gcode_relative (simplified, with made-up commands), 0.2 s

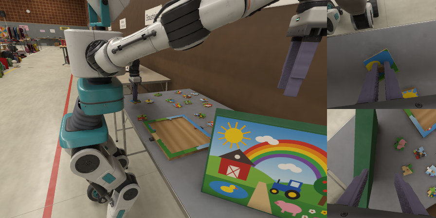R 436 -602 358, 1 0 -100, 75 66 1, 58. L 276 218 59, 0 0 -100, 1 100 0, 12. Base. Camera -20 -818 458, 41 82 -40, 90 -43 4

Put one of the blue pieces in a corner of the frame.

T2 G91 G1 X1.7 Y-29.8 Z14.6 A0.0 B0.1 C-2.1 S0.0
